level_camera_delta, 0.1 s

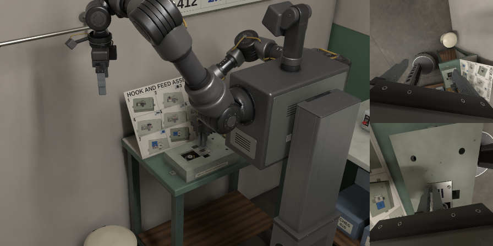R 95 1098 1659, 0 100 0, 64 0 -77, 8. L -236 622 1269, 0 100 0, -9 0 100, 110. Base. Camera 1169, 1 52 86, 100 -2 0

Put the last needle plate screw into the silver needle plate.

R500503500500500500498 L500500500 B500500500
